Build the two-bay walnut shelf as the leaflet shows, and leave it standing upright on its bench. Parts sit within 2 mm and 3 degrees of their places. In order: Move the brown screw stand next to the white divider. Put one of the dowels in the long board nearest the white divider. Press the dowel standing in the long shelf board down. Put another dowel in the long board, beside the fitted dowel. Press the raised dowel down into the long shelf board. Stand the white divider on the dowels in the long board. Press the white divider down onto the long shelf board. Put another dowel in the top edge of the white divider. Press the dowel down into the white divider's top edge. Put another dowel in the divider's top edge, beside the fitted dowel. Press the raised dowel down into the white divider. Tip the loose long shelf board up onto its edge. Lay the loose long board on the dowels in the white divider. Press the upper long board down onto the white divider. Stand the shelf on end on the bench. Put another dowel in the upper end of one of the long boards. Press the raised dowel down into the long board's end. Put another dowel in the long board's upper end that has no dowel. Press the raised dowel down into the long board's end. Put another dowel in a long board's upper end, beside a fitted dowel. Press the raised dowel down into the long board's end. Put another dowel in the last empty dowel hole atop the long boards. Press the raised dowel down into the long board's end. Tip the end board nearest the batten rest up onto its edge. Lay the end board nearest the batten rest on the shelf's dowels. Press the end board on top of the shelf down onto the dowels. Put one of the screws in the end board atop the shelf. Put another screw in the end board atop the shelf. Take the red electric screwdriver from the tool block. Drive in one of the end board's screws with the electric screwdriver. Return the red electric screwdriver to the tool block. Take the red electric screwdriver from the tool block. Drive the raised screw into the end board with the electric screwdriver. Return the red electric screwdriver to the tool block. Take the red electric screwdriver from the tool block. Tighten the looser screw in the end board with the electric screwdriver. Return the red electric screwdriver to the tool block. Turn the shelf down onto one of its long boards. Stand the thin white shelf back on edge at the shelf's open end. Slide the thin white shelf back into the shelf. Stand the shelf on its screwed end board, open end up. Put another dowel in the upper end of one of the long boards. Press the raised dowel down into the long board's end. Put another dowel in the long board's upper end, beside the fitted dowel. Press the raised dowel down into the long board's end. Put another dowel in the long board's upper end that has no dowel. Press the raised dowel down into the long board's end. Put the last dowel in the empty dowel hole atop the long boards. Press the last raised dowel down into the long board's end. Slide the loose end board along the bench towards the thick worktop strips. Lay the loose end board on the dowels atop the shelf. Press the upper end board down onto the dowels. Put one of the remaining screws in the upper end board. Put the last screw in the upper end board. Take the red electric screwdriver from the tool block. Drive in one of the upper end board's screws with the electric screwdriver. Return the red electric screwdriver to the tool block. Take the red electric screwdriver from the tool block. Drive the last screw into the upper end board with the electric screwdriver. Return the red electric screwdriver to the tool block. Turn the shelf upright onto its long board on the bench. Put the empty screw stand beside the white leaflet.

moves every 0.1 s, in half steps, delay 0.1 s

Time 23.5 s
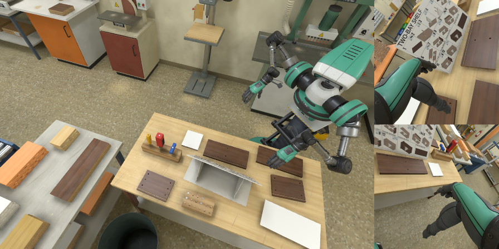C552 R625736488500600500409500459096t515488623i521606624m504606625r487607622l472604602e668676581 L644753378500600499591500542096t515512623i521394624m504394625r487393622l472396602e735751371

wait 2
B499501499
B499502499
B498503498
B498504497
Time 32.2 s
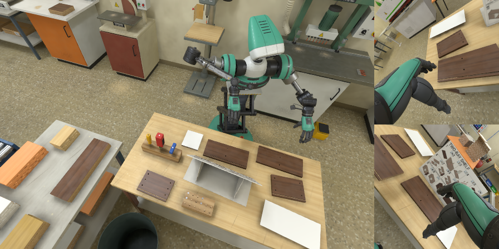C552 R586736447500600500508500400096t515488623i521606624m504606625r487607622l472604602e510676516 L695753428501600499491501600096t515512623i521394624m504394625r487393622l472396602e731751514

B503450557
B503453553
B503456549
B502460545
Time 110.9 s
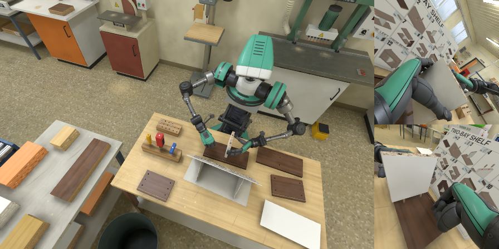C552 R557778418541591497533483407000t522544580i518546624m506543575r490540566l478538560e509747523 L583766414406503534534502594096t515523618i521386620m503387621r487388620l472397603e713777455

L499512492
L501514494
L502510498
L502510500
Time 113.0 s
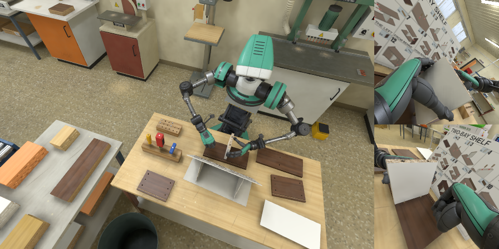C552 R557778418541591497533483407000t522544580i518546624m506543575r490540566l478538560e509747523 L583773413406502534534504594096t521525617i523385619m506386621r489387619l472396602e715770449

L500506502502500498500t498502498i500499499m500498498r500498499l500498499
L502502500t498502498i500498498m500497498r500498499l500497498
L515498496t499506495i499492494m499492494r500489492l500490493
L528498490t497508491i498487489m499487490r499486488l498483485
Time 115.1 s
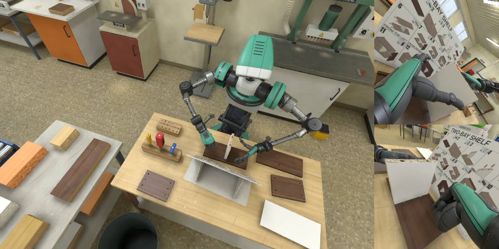C552 R557778418541591497533483407000t522544580i518546624m506543575r490540566l478538560e509747522 L594773409406503534535503594096t574486613i524363603m504357608r486365603l467376585e722751444

Lt489412460m500492496r497491495l493500499
Lt474448476m500498499l495499498
Lt481481493i499502504m500502502
Lt492503507i494522520m500523516r500507507l499500499
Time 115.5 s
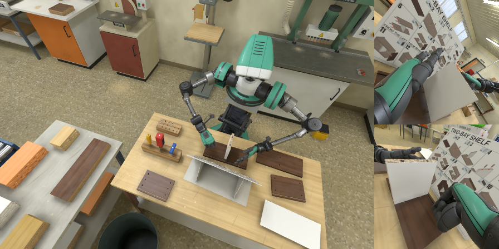C552 R557778418541591497533483407000t522544580i518546624m506543575r490540566l478538560e509747523 L594773409406503534535503594033t565400574i526357597m504349604r483356598l461377586e722751444

Lt490520514i491553531m500570519r501545522l501520514
Lt480533513i492581524m501598486r505589505l510561514
L500500502t468541502i497567509m502579458r507590466l516580484
Lt470535493i500538499m501537457r505555447l513558461
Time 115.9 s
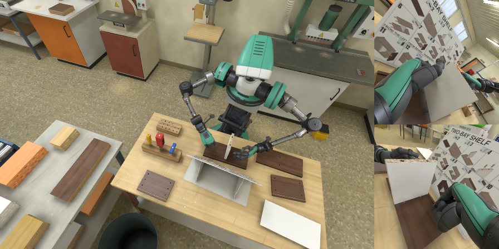C552 R557778418541591497533483407000t522544580i518546624m506543575r490540566l478538560e509747523 L594773409406503534535503594000t543431589i516434629m505448599r488444605l468439600e722751444

Lt480523493l509522461
Lt491511497m501502493
Li500503499m501500495r500500496l501500494
R502486500 L500486500496502501500t497503498i500507498
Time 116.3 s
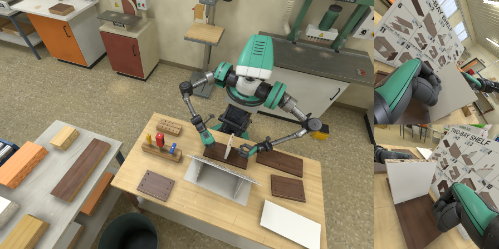C552 R557778418541591497533483407000t522544580i518546624m506543575r490540566l478538560e509747523 L594773409406503534535503594000t524454582i517446626m506457577r490460567l477461561e722751444

R504464503498498502500 L498464498487504504500
R508438503493498505500 L498442498479508509500
R510416503493498507500 L496422497470510512500
R514402504493498509500e495456493 L496412497466512512500
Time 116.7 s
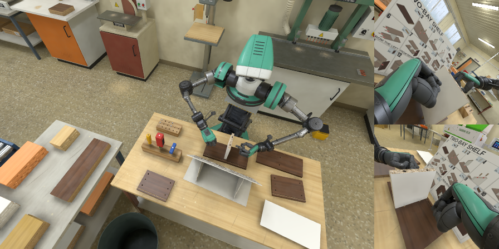C552 R558767418538592495535480408000t522544580i518546624m506543575r490540566l478538560e508743522 L594762408408503539539518590000t521456581i517452625m506456574r490459566l478461560e722747442

R516398504491498509500e497452492 L496410497466516512500
R521400507491498509500e499454490 L497410496466516510500
R531404508490496511500e502456486 L497410496467516508500
R551424513488496515500e504462486 L496412497467518506500
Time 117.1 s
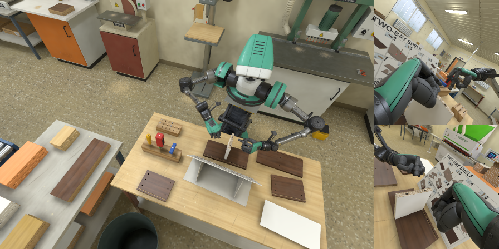C552 R563746419531594489538477410000t522544580i518546624m506543575r490540566l478538560e508733520 L593743408413508548546542578000t521456581i517452625m506456574r490459566l478461560e721743439

R574452518484494516500e503470490 L494410497467520504500
R590488522482494518500 L493414495466518501500
R588524522482494518500 L491422495466518499500
R568542519484496514500 L489430494466518498500
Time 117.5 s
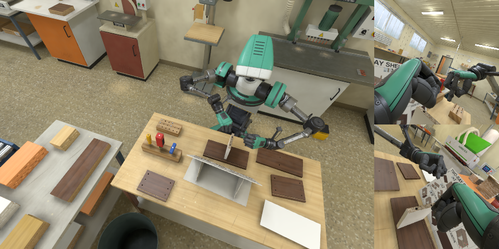C552 R579742423519596478545471415000t522544580i518546624m506543575r490540566l478538560e509729517 L592726407420520556555560558000t521456581i517452625m506456574r490459566l478461560e716741434

R543548512489498509500 L487440494467518494500
R521536507495498505500 L483452494467518492500
R510516503498498502500 L481462493467516492500
L477474493467514490500
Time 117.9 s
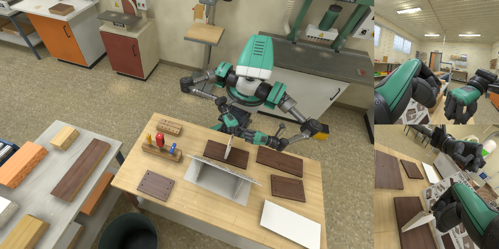C552 R585749424515595473547469418000t522544580i518546624m506543575r490540566l478538560e509731517 L589716406429538559565568534000t521456581i517452625m506456574r490459566l478461560e706738427

L475486493465512487500
L473500492466512485500
L473512492466510483500
L477528493468508484500
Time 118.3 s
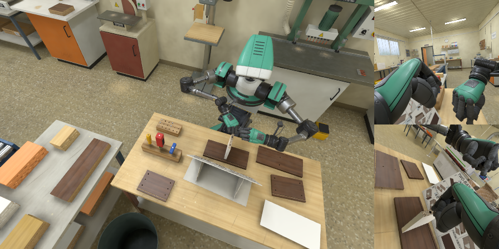C552 R585749424515595473547469418000t522544580i518546624m506543575r490540566l478538560e509731517 L584716404440559553574566511000t521456581i517452625m506456574r490459566l478461560e696734421

L480544495468506482500
L486558500466504479500
L488564502466502479500
L490568503466500479500
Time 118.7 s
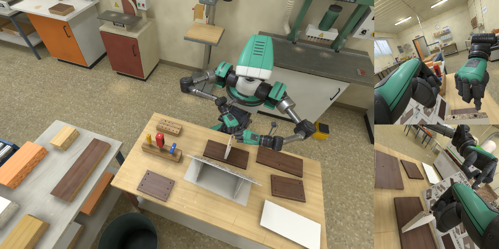C552 R585749424515595473547469418000t522544580i518546624m506543575r490540566l478538560e509731517 L581729403451578539583555494000t521456581i517452625m506456574r490459566l478461560e692732420

L492568503466496479500
L494566503468494480500
L493566505468494480500
L496558503470494482500
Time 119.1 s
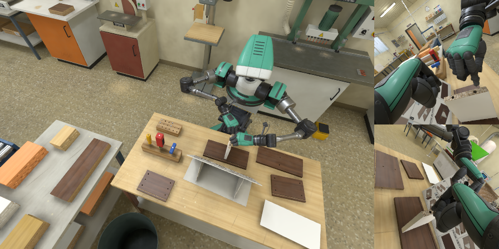C552 R585749424515595473547469418000t522544580i518546624m506543575r490540566l478538560e509731517 L579744403464591517591539485000t521456581i517452625m506456574r490459566l478461560e692730420

L496548503476494487500
L498530502485494492500
hold
L500502500498500498500
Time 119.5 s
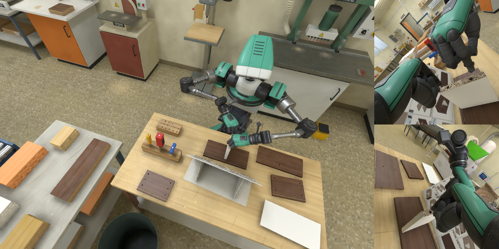C552 R585749424515595473547469418000t522544580i518546624m506543575r490540566l478538560e509731517 L579751402469595505594531485000t521456581i517452625m506456574r490459566l478461560e693730420

hold
hold
R499518504 L502514500
R501534506 L504528499
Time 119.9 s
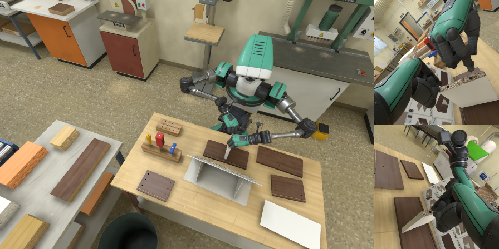C552 R585750424515595473547469418000t522544580i518546624m506543575r490540566l478538560e509732517 L579752402470595505594530484000t521456581i517452625m506456574r490459566l478461560e693730420

R501538504 L502532498
R500530500 L500524498
R500526498 L500526498
R499530496 L498534498
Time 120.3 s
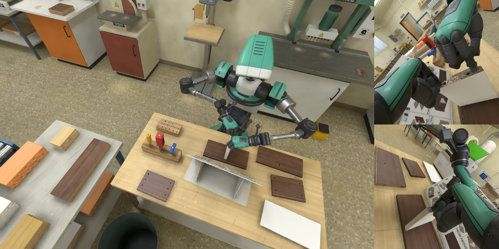C552 R586756425516595472547468418000t522544580i518547624m506543575r490540566l478538560e509735518 L579756402469595504594531484000t521456581i517452625m506456574r490459566l478461560e694731421

R499536494i499502501e500506500 L497538496
R497542494 L497542496
R497544492 L497544494
R497546490 L497546494503500496500
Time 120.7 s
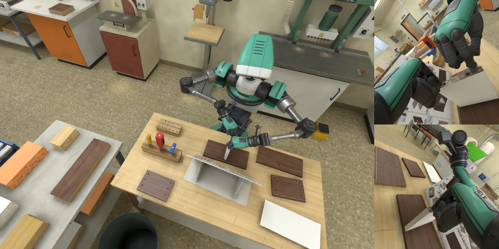C552 R586757425516594470547466419000t522544580i517547624m506543575r490540566l478538560e508735519 L579758402468595504593532484000t521456581i517452625m506456574r490459566l478461560e694733421

R497550490 L495548493
R497552490 L495550493
hold
hold
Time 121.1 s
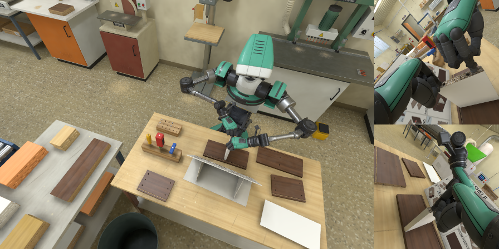C552 R586758425517594470547465419000t522544580i517546624m506543575r490540566l478538560e508736519 L579759402467594504593533484000t521456581i517453624m506456574r490459566l478461560e694733421

R498548488i499503501 L497544492
hold
Ri499504501
R496548487i499505502 L497546492
R496550485 L497548490
hold
R498552488i499506502 L497550490
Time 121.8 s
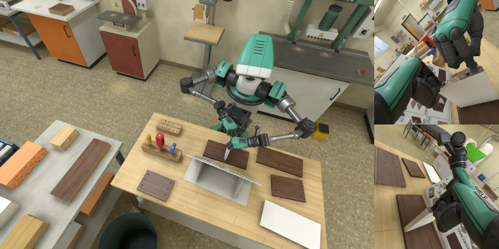C552 R586758425517594470547465419000t522544580i518546624m506543575r490540566l478538560e509736519 L579759402467594504593533484000t521456581i517453624m506456574r490459566l478461560e693733421

R497552490i499505502 L497550492i500499500
hold
Ri499507502
R496550487
hold
Ri499507502
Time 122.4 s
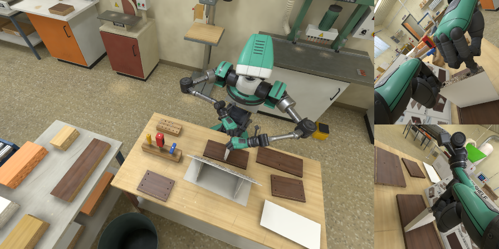C552 R586758425517594470547465419000t522544580i517547624m506543575r490540566l478538560e508736519 L579759402467594503593533484000t521456580i518454624m506456574r490459566l478461560e693733421

Ri498508502 Li500497501
Ri498509503
R496548487i498510503 L499546492i499497501
R497534492i498511503 L501532494i499496501
R497516494i498508502 L503514494
R499494494i498509502 L503492496
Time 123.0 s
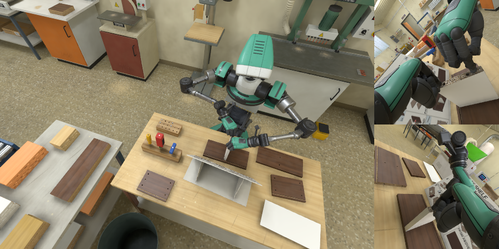C552 R585758426516594472547467418000t522544580i517550625m506543575r490540566l478538560e508736519 L579759402469595504594531484000t521456580i517452625m506456574r490459566l478461560e694733421

R499472496i499503501 L502470498
R502450500i500498500 L502450500
R501446504i501493499 L503444504i500499500e496472499
R499468504 L501466504
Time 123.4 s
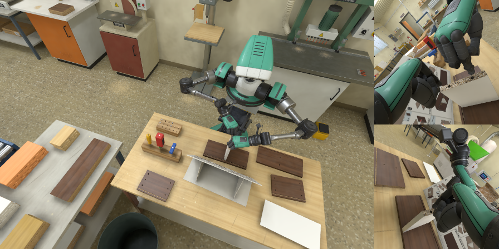C552 R585750425515595473547469418000t522544580i516552626m506543575r490540566l478538560e509732517 L580750402470595505594531484000t521456580i517453624m506456574r490459566l478461560e693729420

R500490500i501496499 Li500499500
Li500499500
L498504498i500499500
Li500499500
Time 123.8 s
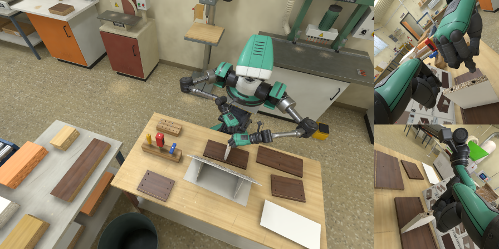C552 R585749425515595473547469418000t522544580i517548625m506543575r490540566l478538560e509731517 L579749402470595505594531485000t521457580i518455623m506456574r490459566l478461560e693728420

R500502502 Lt500499500i499497501
R500504502
R498506502 L500504500i499496501
Li500498501
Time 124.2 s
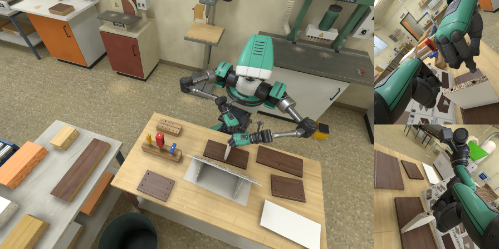C552 R585749425515595473547469418000t522544580i517548625m506543575r490540566l478538560e509731517 L579749402470595505594531485000t521456580i517454624m506456574r490459566l478461560e693728420

hold
hold
Rt499500502i499503501
Rt499499516i499517504m499501511
Rt497482538i501532505m499511532
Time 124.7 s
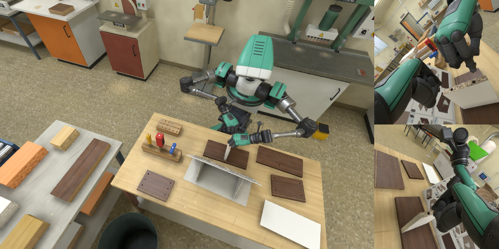C552 R585749425515595473547469418000t521544581i517550625m506543575r490540566l478538560e509731517 L579749402470595505594531485000t521456580i518452625m506456574r490459566l478461560e693728420

Rt495454541i505545501m499540547l501501500
Rt495449526i506540497m501559537
Ri504522497m501551517
Rt499482498i503512497m501524503
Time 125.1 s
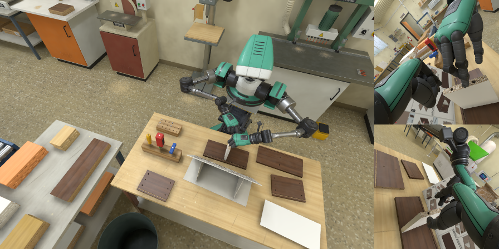C552 R585749425515595473547469418080t516499626i522599626m506590626r490540566l478539560e509732517 L579749402470595505594531485000t521456580i518452625m506456574r490459566l478461560e693728420

Rm501509499
hold
hold
R478500517m500501500
